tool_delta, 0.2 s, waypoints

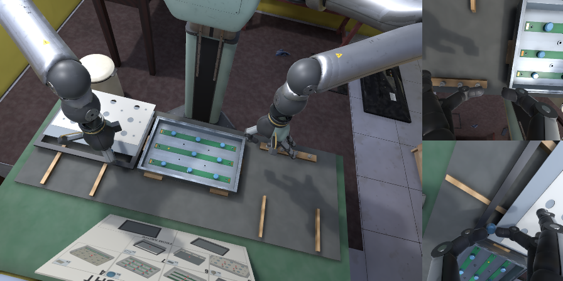R -238 687 312, 1 100 0, -41 0 91, 11, tips 0 -17 129, 23 83 143, 0 12 131, -23 87 141. L 238 665 351, 0 100 -1, -97 0 23, 28, tips 0 24 129, 23 -102 129, 0 -22 131, -23 -101 131. Base. Camera 1608, 9 88 47, 99 -11 0

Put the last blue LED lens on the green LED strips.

R444491501500500558489t500504498i500500500m500495497r500505496 L500500499499500500501t500500501i500500500m500500500r500498498 B500500500
